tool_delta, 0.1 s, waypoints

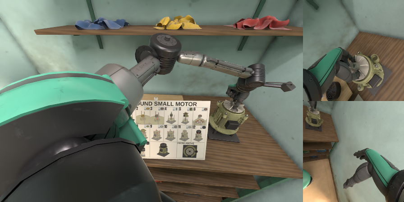R 420 101 -261, 0 100 0, 76 0 66, 96, tips 15 -12 123, 21 106 124, 4 106 125, -13 107 122, -28 104 102. L 425 366 425, 2 100 -1, -50 0 -87, 26, tips 15 -18 124, 15 -74 125, 6 -43 74, -10 -41 64, -21 -39 58. Base. Head 57 39. Camera 582, 0 63 77, 100 1 0

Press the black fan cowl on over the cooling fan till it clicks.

R500500500 L499499500500500500499t500499500i500500500m500500501r500500502l500499501 B500500500 E496500
